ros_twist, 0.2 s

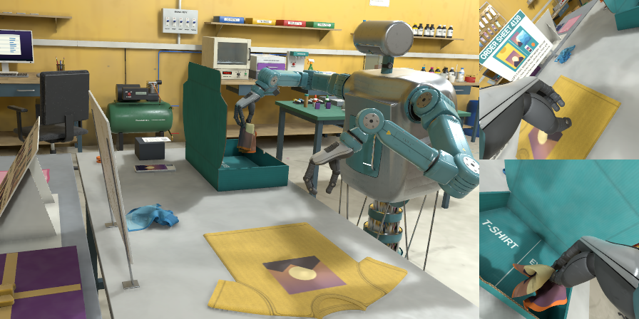R 428 -434 174, 0 0 -100, 100 1 0, 0, tips 14 36 125, 22 50 126, 4 52 126. L 500 324 154, 0 -1 -100, -96 27 0, 26, tips 15 -26 124, 21 -68 126, 4 -67 125. Base. Camera 1170 1385 568, -36 -89 -27, -93 36 5

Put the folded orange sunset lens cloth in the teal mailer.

right_twist: {linear: {x: -0.006, y: -0.014, z: -0.052}, angular: {x: 0.00, y: 0.00, z: -0.07}}
right_gripper: {position: 0.000}
right_thumb: {thumb_x: 0.000, thumb_y: 0.000, thumb_z: 0.000}
right_index: {index_x: 0.000, index_y: 0.000, index_z: 0.000}
right_middle: {middle_x: 0.000, middle_y: 0.000, middle_z: 0.000}
left_twist: {linear: {x: 0.000, y: 0.000, z: 0.000}, angular: {x: 0.00, y: 0.00, z: 0.00}}
left_gripper: {position: 0.026}
left_thumb: {thumb_x: 0.000, thumb_y: 0.000, thumb_z: 0.000}
left_index: {index_x: 0.000, index_y: 0.000, index_z: 0.000}
left_middle: {middle_x: 0.000, middle_y: 0.000, middle_z: 0.000}
cmd_vel: {linear: {x: 0.000, y: 0.000}, angular: {z: 0.00}}
